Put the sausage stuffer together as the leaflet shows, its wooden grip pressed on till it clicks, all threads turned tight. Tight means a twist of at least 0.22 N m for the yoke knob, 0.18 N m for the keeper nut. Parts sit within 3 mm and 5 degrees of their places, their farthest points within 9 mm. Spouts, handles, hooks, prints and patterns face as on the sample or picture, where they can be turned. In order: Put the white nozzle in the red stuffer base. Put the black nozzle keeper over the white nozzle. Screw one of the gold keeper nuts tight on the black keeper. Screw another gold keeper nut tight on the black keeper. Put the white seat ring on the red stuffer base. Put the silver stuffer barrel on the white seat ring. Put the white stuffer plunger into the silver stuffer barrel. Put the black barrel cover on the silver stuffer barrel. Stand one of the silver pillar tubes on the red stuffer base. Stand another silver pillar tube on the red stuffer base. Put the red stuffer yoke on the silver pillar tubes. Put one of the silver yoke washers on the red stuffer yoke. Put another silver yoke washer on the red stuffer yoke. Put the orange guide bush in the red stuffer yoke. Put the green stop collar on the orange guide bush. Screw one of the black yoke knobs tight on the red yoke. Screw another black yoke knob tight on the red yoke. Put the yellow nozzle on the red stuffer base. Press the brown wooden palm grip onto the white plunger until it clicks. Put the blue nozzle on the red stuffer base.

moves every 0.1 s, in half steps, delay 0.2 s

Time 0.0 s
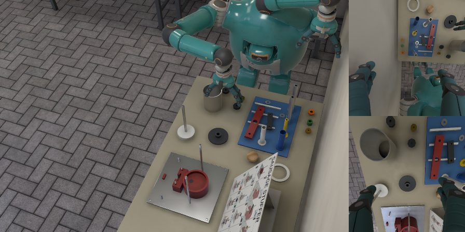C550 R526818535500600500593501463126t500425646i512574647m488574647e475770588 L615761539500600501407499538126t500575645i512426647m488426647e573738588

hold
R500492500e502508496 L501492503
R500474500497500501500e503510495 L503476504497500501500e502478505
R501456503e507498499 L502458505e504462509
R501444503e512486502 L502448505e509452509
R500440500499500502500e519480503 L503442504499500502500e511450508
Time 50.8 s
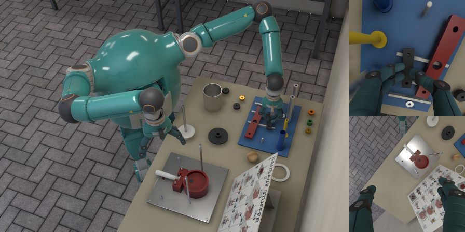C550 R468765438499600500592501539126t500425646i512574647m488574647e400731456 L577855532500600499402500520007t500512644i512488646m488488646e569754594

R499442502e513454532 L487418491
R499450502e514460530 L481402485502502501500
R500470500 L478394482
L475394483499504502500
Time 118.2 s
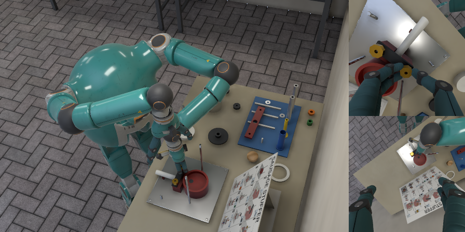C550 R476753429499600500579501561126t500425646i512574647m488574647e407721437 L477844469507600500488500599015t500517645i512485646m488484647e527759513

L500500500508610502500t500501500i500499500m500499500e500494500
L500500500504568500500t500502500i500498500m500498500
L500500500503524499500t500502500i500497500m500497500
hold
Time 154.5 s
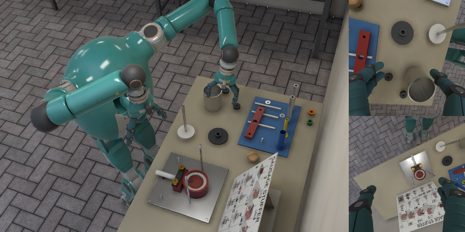C550 R457752453499600499568501574126t500425646i512574647m488574647e388718439 L522826549485598491404487523097t500558646i512444647m488444647e521750626

B492502513
hold
hold
hold
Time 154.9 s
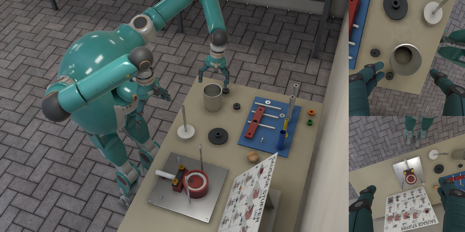C550 R461752467499600499560501580126t500425646i512574647m488574647e394718446 L515826569486598489402488513097t500558646i512444647m488444647e506750645

hold
hold
hold
hold
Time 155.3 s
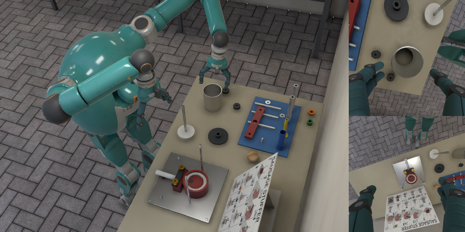C550 R461753466499600499560501580126t500425646i512574647m488574647e394718445 L516827568486598489402487513097t500558646i512444647m488444647e507750644

hold
L500500500
hold
L499498497
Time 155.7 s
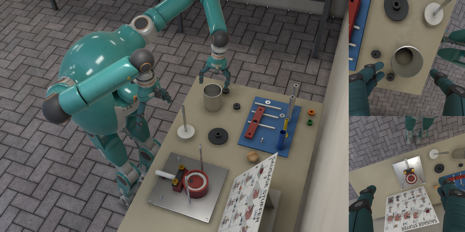C550 R462753466499600499560501580126t500425646i512574647m488574647e394718445 L516827568486598489402487513097t500558646i512444647m488444647e507750644

hold
L499498497
hold
hold
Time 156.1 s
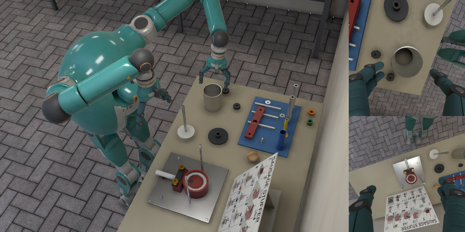C550 R461753466499600499560501580126t500425646i512574647m488574647e394718445 L516826568486598489402487513097t500558646i512444647m488444647e507750644

hold
L497518496499500497500
L492536494
L490542493501500498500
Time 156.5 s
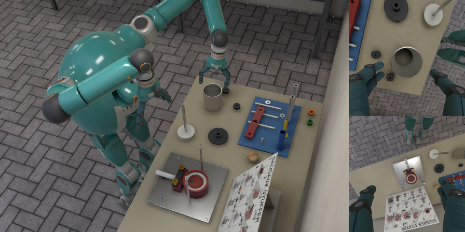C550 R461753466499600499560501580126t500425646i512574647m488574647e394718445 L516827567486598489402488513097t500558646i512444647m488444647e507750644

L493542492
L494538495
L496530495t500496500i500504500m500504500
L498518499t500495500i500505500
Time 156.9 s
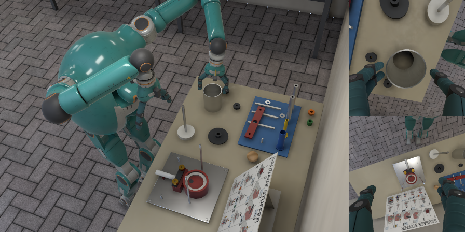C550 R461753466499600499560501580126t500425646i512574647m488574647e394718445 L514836566487599490402489513097t500558646i512444647m488444647e510752642

Li500505500m500505500
Lt500497500i500505500m500505500
Li500505500m500505500
Lt500498500i500499500m500499500
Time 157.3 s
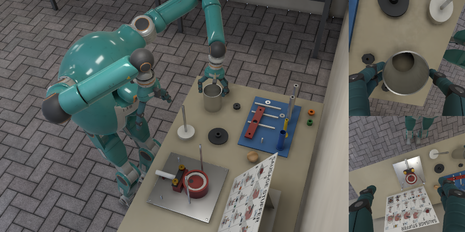C550 R461753466499600499560501580126t500425646i512574647m488574647e394718445 L514839565487599489401489513088t500553646i512448647m488448647e511754641

Lt500497500i500499500m500498500
Lt500501500i500501500m500501500
Lt500490500i500510500m500510500
Lt500479498i500519499m500519499
Lt500471496i500524498m500524498
Lm500522498
